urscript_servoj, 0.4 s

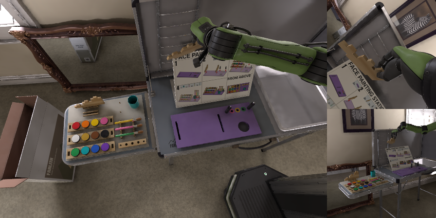R joints 25 62 70 -89 47, 400 -743 1186, -30 -34 -89, 22 -93 29, 3, tips 16 38 124, 24 57 125, 7 56 125, -10 43 56. Torso joints 871. Base. Camera 661 -290 1691, -9 -40 -91, -96 28 -2
servoj([0.4293, 1.0828, 1.2214, -1.5503, 0.8249])
rq_move(246)
set_thumb([0.016, 0.038, 0.124])
set_index([0.024, 0.057, 0.125])
set_middle([0.007, 0.056, 0.125])
set_ring([-0.010, 0.043, 0.056])
set_torso([0.871])
set_base([0.000, 0.000, 0.0000])

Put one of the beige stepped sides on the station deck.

servoj([0.1785, 1.1148, 1.3145, -1.3266, 0.8670])
rq_move(255)
set_thumb([0.017, 0.058, 0.116])
set_index([0.022, 0.048, 0.121])
set_middle([0.005, 0.043, 0.119])
set_ring([-0.010, 0.042, 0.056])
set_base([0.000, 0.000, -0.0003])
